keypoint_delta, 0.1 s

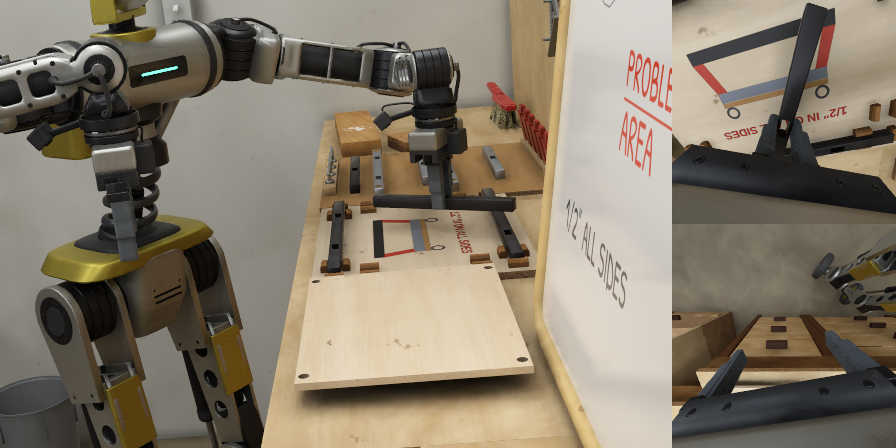R -287 334 1161, 0 100 0, -20 0 98, 110. L 129 427 1531, 2 100 -1, 48 0 88, 19. Base. Camera 492, -3 28 96, 100 10 0

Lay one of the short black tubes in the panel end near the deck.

R500500500 L486498441489501485512501515 B500500500
